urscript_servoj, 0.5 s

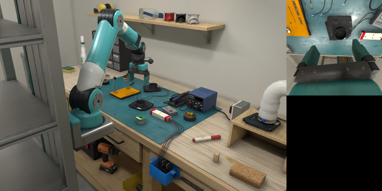R joints -22 31 98 0 50 9, 671 81 1058, 1 0 -100, 22 -97 0, 94. Torso joints 736. Camera -213 -917 1537, 62 68 -39, 73 -68 0
servoj([-0.3900, 0.5474, 1.7144, 0.0010, 0.8722, 0.1631])
rq_move(0)
set_torso([0.736])

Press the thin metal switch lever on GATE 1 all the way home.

servoj([-0.3922, 0.5351, 1.7252, 0.0000, 0.8772, 0.1660])
